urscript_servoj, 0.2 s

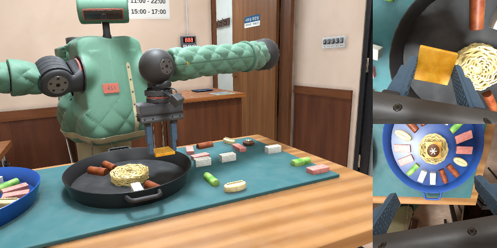R joints 151 87 -125 118 -75 111 -148, 535 -569 291, 0 0 -100, 0 -100 0, 110. L joints 95 17 -93 102 94 -88 71, 691 -131 91, 0 0 -100, -23 -97 0, 51. Torso joints 574. Base. Camera 1332 -498 313, -80 56 -22, 58 81 -5
servoj([2.6420, 1.5208, -2.1888, 2.0542, -1.3149, 1.9433, -2.5765]) # right
rq_move(0) # right
servoj([1.6621, 0.3000, -1.6155, 1.7757, 1.6419, -1.5316, 1.2378]) # left
rq_move(137) # left
set_torso([0.574])
set_base([0.000, 0.000, 0.0000])

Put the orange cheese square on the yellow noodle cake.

servoj([1.6556, 0.2255, -1.6067, 1.7572, 1.6389, -1.5354, 1.2733]) # left
rq_move(141) # left
set_base([0.000, 0.000, -0.0003])
